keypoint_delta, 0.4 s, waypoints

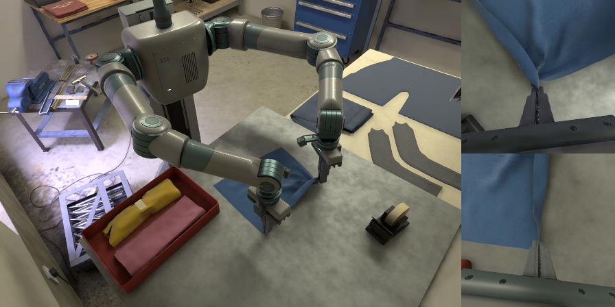R 74 860 469, 2 100 -2, 66 -3 -75, 2. L 287 857 656, 7 100 -7, -22 8 97, 3. Base. Camera 887, -4 73 68, 100 5 0

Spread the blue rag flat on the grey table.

R501500498505501494498500500 L502502496519497476519494485 B500500500
